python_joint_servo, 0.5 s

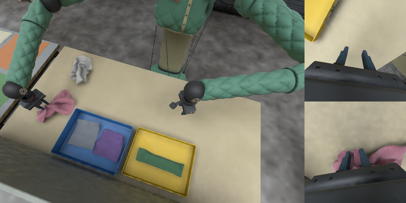R joints 77 56 -93 65 89 -74 -65, 888 -626 19, 0 0 -100, -96 27 0, 28. L joints 91 49 -102 117 85 -80 8, 681 181 145, 0 0 -100, -87 -49 0, 42. Torso joints 718. Base. Camera 988 84 847, -39 -9 -92, -31 95 4
right.servo_j([1.341, 0.969, -1.617, 1.130, 1.549, -1.297, -1.129])
right.gripper.move(0.028)
left.servo_j([1.593, 0.853, -1.777, 2.040, 1.490, -1.390, 0.136])
left.gripper.move(0.042)
torso.move(0.718)
base.move(0.000, 0.000, 0.000)

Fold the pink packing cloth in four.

right.servo_j([1.339, 0.970, -1.618, 1.132, 1.541, -1.290, -1.126])
right.gripper.move(0.022)
